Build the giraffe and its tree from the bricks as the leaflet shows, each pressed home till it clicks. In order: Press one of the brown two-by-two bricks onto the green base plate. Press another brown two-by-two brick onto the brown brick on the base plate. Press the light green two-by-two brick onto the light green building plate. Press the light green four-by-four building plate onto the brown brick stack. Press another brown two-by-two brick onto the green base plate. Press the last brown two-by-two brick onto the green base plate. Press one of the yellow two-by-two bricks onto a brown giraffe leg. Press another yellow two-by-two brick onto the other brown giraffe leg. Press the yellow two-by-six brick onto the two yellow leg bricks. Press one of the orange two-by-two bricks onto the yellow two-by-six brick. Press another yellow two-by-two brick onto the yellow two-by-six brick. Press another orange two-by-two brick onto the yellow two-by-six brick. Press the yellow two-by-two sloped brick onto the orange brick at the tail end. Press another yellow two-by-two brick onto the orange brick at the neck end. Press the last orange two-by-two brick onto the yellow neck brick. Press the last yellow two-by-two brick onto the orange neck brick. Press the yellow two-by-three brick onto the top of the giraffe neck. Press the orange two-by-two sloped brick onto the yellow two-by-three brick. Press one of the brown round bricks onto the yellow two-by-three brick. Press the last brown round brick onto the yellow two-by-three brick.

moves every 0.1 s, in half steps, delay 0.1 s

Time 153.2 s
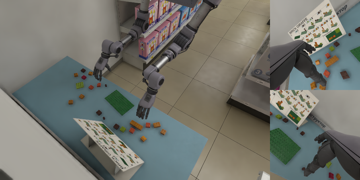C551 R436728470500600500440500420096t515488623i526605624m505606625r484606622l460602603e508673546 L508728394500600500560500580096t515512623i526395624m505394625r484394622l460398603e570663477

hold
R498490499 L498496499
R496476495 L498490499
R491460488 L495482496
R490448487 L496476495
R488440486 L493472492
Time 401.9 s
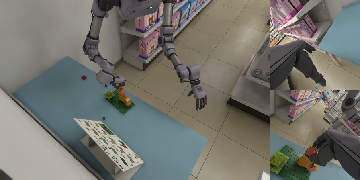C551 R465731445504600501570497571026t515526624i522567625m505567625r488543555l472540551e415687497 L593737412500600500461500592096t515512623i526395624m505394625r484394622l460398603e550682507

Rt503526491m500486495
Rm500487495
hold
Rt503529490i499485495m500485494
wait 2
R502504500500498500500
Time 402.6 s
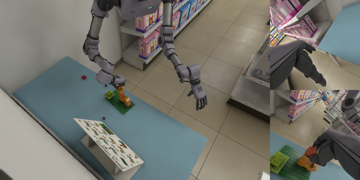C551 R465731445504600501570497571026t515526624i522567625m505567625r488543555l472540551e415687497 L593737412500600500461500592096t515512623i526395624m505394625r484394622l460398603e550682507

R502508500
R502508500t503530489
R498508500
R498506498
R500506500t504530489
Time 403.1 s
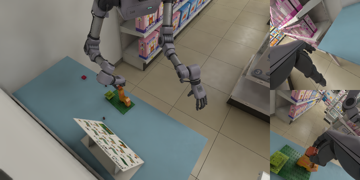C551 R465732445504600501569496572026t514526624i522567625m505567625r488543555l472540551e417687497 L593737412500600500461500592096t515512623i526395624m505394625r484394622l460398603e550682507

R500508500
R500510502
R500510502
hold
Rt504531488i499484495m500484493
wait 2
R500502500t504532488i499483495
R500496500m500483493
R500492500
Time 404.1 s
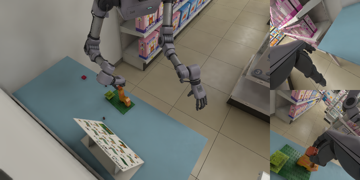C551 R465732444504600501569497572026t515526624i522567625m505567625r488543555l472540551e417688497 L593737412500600500461500592096t515512623i526395624m505394625r484394622l460398603e550682507

R500490500
R500492500t504531489i499484495m500484494
hold
Rt504529490i499485495m500485494
hold
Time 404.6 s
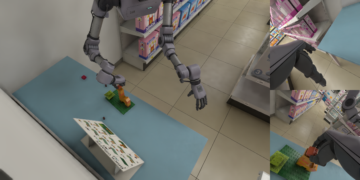C551 R465731445504600501569497572026t515526624i522567625m505567625r488543555l472540551e416687497 L593737412500600500461500592096t515512623i526395624m505394625r484394622l460398603e550682507

Rt504528490m500486494
Ri499486496
hold
hold
R498504500
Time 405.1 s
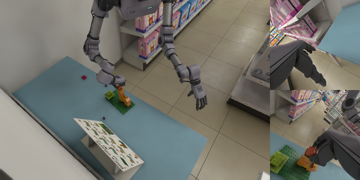C551 R465731445504600501569497572026t515526624i522567625m505566625r488543555l472540551e416687497 L593737412500600500461500592096t515512623i526395624m505394625r484394622l460398603e550682507

R498506500
R498508500
R500508500
R500508500
R500506500
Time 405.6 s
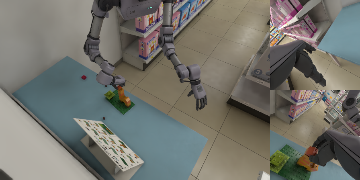C551 R465732444504600501569496572026t515526624i522567625m505567625r488543555l472540551e417687497 L593737412500600500461500592096t515512623i526395624m505394625r484394622l460398603e550682507

R500508500
R500510500
Rt503529489i499485495m500485494
Rt503531489i499484495
Rt503532487i499483494m500484493
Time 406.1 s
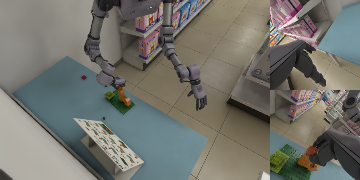C551 R465733444504600501569497572025t515526624i522567625m505567625r488543555l472540551e417688497 L592737412500600500461500592096t515512623i526395624m505394625r484394622l460398603e550682507

Rt504533487i499482494m500483493
hold
R500512502t504534486
R498516502
R497518504t504533487
R499518504
R499518504
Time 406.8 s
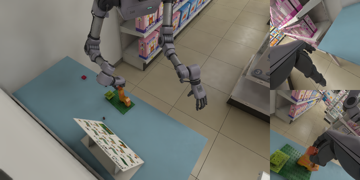C551 R465734444504600500569497572025t515527624i522567625m505567625r488543555l472540551e418688497 L592737412500600500461500592096t515512623i526395624m505394625r484394622l460398603e550682507

Ri499483495
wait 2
R500508502t501517495i499491498m500491497
R500500500t500499500i500499500m500499500
R500498500i500501500m500501500
hold
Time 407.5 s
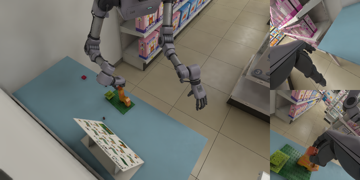C551 R465733444504600501569497572029t515524624i522568625m505568625r488543555l472540551e417688497 L593737412500600500461500592096t515512623i526395624m505394625r484394622l460398603e550683507

Rt500501500i500501500m500501500
R500498500t500500499i500501500
R500482500t500496500i500505500m500504500
R500462500t500491500i501508500m500508500r500498504l500499504
R498452500t500489501i501510500m500510500r500497506l501498505
R500456500t500493501i501506500r500498507l501498506
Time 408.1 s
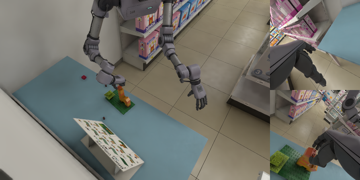C551 R465728444504600501569497572042t515518624i523575625m505574626r488542558l473539553e414686495 L593737412500600500461500592096t515512623i526395624m505394625r484394622l460398603e550682507

R500472500t500498500r500499506l500499504
Rr500499504l500500503
R500498500t500501500r500499503l500500502
hold
R500500500r500500501
Rt500497501i500504501m500495498
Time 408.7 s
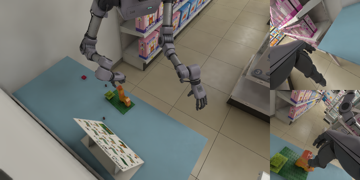C551 R465723444504600501569497572050t515514624i523579625m505579626r489540566l473538559e411684494 L593737412500600500461500592096t515512623i526395624m505394625r484394622l460398603e550682507

Rt500489501i501512502m500479487
Rt500480500i502520500m500467468
Rt500478498i502520498m500471460
Rt500484497m500485467
Rm500496480
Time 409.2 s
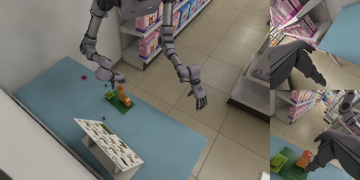C551 R465723444504600501569497572068t515491624i526603625m505543584r489540566l473538559e411684494 L593737412500600500461500592096t515512623i526395624m505394625r484394622l460398603e550682507

hold
Rm500501496
hold
Rm500500499
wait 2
R500488498500502500500t500509502i499494501
R499478496500508500500t500513502i499490501
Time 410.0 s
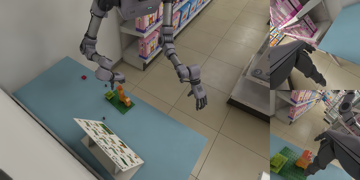C551 R465723444504600501570496572069t515489623i526603625m505543574r489540566l473538559e411684494 L593737412500600500461500592096t515512623i526395624m505394625r484394622l460398603e550682507

R493480491500520500500t500515501i499488501
R489492488500532500500t500512495i499489498
R488504486500546500500t500510491i499490493
R486512484502554500500t500510486i499490488
R485516480502558500500t500510488i499491486
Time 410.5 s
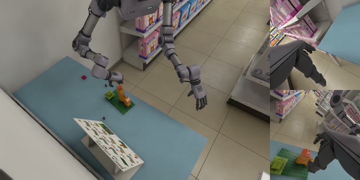C551 R463721441504600500588497547038t515511616i524583619m505543574r489540566l473538559e397674494 L593737412500600500461500592096t515512623i526395624m505394625r484394622l460398603e550682507

R483516477500560500500t500510493i499491491
R483518479500564502500t500510497i499491496
R483518479500562502500i499490499
R485518480500562500500i499495499
R483518477498562500500i499495500
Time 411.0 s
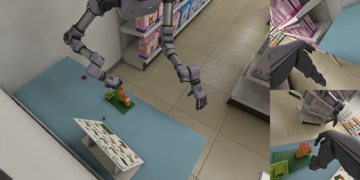C551 R458726436502600500600498494018t515524608i523569610m505543574r489540566l473538559e387665500 L593737412500600500461500592096t515512623i526395624m505394625r484394622l460398603e550682507

R483518479500562502500
R485520480500562502500t500501500i500497500
R485520480500562502500t500502500
R483518479500562502500t500503500
R483518479500562502500t501502499i500496499m500500499r500500499
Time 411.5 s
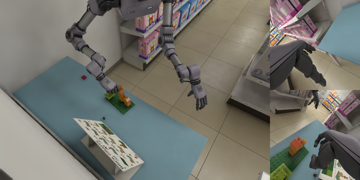C551 R454730430501600500582499443014t515526609i523566610m505543574r489540566l473538559e390670511 L593737412500600500461500592096t515512623i526395624m505394625r484394622l460398603e550682507

R483518477500564502500t500499500i500501500m500501500r500501500
R485520480500564502500t500501500i500501500m500501500
R485520480500564502500m500500501r500500501
R483520479499564504500t500501500
R483518477499562504500
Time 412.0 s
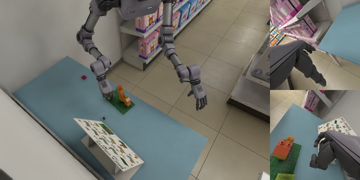C551 R450735425501600500540500408012t516527608i523566609m505544575r489540566l473538559e405681521 L593737412500600500461500592096t515512623i526395624m505394625r484394622l460398603e550682507

R483518477500564502500
R485520478500564502500
R485520480500562502500
R485520480500564502500
R483518479500564502500
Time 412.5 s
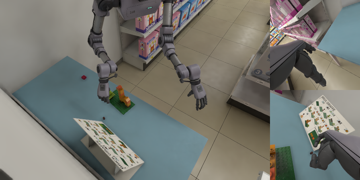C551 R445739419500600500486500401013t516527608i523566609m505544575r489540566l473538559e422690521 L593737412500600500461500592096t515512623i526395624m505394625r484394622l460398603e550682507

R483518479502562502500
R485518478502562500500
R485518478500564500500
R485518478500564502500
R485518480502562502500
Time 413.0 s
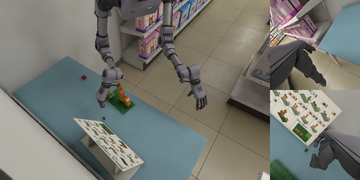C551 R441744414501600500435501424013t516527608i523566609m505544575r489540566l473538559e435694512 L593737412500600500461500592096t515512623i526395624m505394625r484394622l460398603e550682507

R483516479502560502500
R483516477500562502500
R485518480500560502500
R485518480500562500500
R485516480500560500500
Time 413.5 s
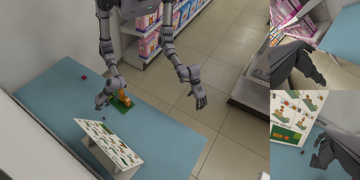C551 R437748409500600500405501469013t516527608i523566609m505544575r489540566l473538559e444695497 L593737412500600500461500592096t515512623i526395624m505394625r484394622l460398603e550682507

R483516479500558500500
R486520482500550500500
R490524486502538500500
R493538491502528500500
R495550493500518502500
